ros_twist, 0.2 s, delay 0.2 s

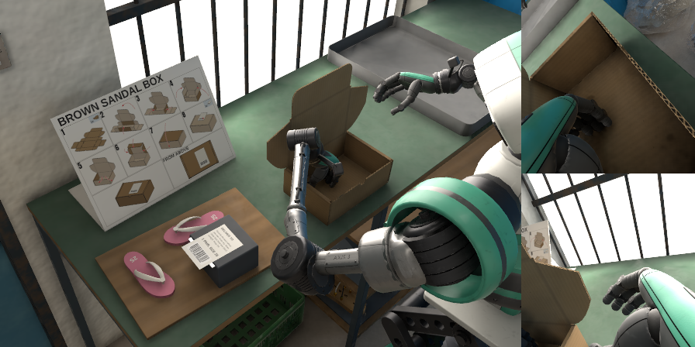R 506 -279 972, 14 82 -56, 99 -7 15, 51, tips 15 14 124, 21 80 126, 4 79 125, -13 80 121, -28 82 109. L 477 -9 843, 6 13 -99, -1 99 13, 69, tips 15 -4 124, 21 -87 125, 4 -89 125, -12 -90 122, -28 -92 108. Base. Camera -189 792 1867, 54 -48 -69, -66 -75 1

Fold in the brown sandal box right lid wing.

right_twist: {linear: {x: 0.047, y: -0.025, z: 0.009}, angular: {x: 0.35, y: 0.07, z: -0.60}}
right_gripper: {position: 0.051}
right_thumb: {thumb_x: 0.000, thumb_y: 0.000, thumb_z: 0.000}
right_index: {index_x: 0.000, index_y: 0.000, index_z: 0.000}
right_middle: {middle_x: 0.000, middle_y: 0.000, middle_z: 0.000}
right_ring: {ring_x: 0.000, ring_y: 0.000, ring_z: 0.000}
right_little: {little_x: 0.000, little_y: 0.000, little_z: 0.000}
left_twist: {linear: {x: 0.000, y: 0.000, z: 0.000}, angular: {x: 0.00, y: 0.00, z: 0.00}}
left_gripper: {position: 0.072}
left_thumb: {thumb_x: 0.000, thumb_y: 0.000, thumb_z: 0.000}
left_index: {index_x: -0.001, index_y: -0.006, index_z: 0.000}
left_middle: {middle_x: 0.000, middle_y: 0.000, middle_z: 0.000}
left_ring: {ring_x: 0.000, ring_y: 0.000, ring_z: 0.000}
left_little: {little_x: 0.000, little_y: 0.000, little_z: 0.000}
cmd_vel: {linear: {x: 0.000, y: 0.000}, angular: {z: 0.00}}
